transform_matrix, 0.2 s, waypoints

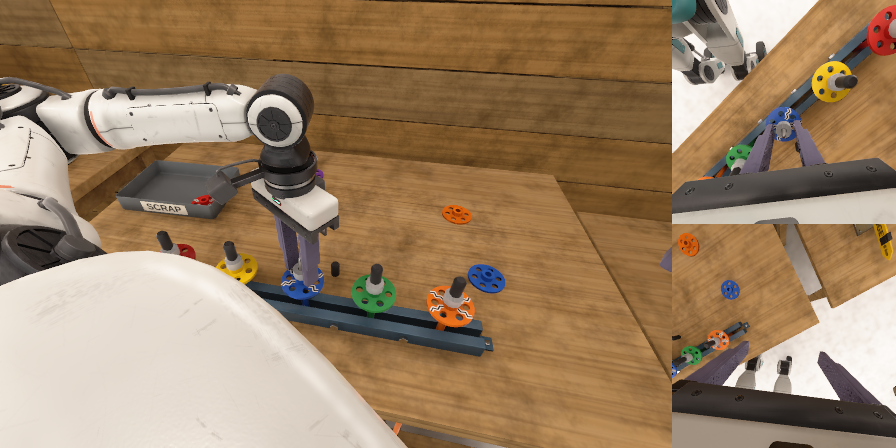R 503 -70 293, 0 0 -100, 0 -100 0, 128. L 296 346 125, 0 0 -100, -5 100 0, 36. Base. Head 49 42. Camera 125 63 514, 49 56 -67, 75 -66 0
right matrix: 1.000 0.000 0.001 0.503 0.000 -1.000 0.001 -0.070 0.001 -0.001 -1.000 0.293; gripper: 0.128
left matrix: -0.999 -0.052 0.005 0.296 -0.052 0.999 -0.002 0.346 -0.005 -0.002 -1.000 0.125; gripper: 0.036
base: 0.000 0.000 0.000
head: 0.854 0.733

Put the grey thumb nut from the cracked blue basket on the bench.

left matrix: -0.954 0.301 0.000 0.296 0.301 0.954 0.001 0.346 0.000 0.001 -1.000 0.124; gripper: 0.001
